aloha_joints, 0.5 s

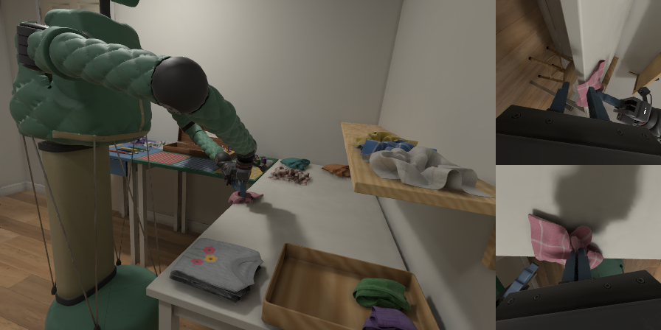R joints 84 14 -114 104 -102 60 83, 606 146 815, -3 13 -99, 18 -98 -13, 3. L joints -19 57 -20 125 -139 16 89, 543 278 786, 69 -58 -44, 33 -28 90, 34. Torso joints 751. Base. Camera 931 -849 1213, -29 92 -25, 94 32 8
[-0.325, 0.994, -0.352, 2.173, -2.424, 0.271, 1.546, 0.31, 1.459, 0.249, -1.984, 1.814, -1.786, 1.043, 1.447, 0.02, 0.751, 0.000, 0.000, 0.000]

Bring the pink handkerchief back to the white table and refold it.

[-0.267, 0.953, -0.401, 2.136, -2.414, 0.221, 1.513, 0.31, 1.459, 0.248, -1.984, 1.815, -1.786, 1.043, 1.449, 0.00, 0.751, 0.000, 0.000, 0.000]
